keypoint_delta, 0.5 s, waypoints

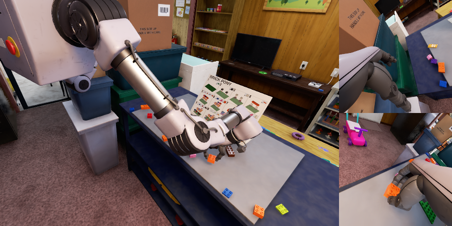R 227 568 535, 0 100 -1, -91 1 42, 25, tips 15 26 124, 22 67 125, 5 67 125, -12 41 57, -27 39 52. L -332 290 1068, 0 100 0, -56 0 -83, 96, tips 15 12 123, 26 -105 124, 5 -106 125, -16 -106 122, -40 -102 103. Base. Camera 642, 3 53 84, 100 -5 0

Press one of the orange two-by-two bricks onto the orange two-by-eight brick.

R455473609482500500518499504t504534486i498482494m500482493r500500500l500500499 L500500500 B500500500
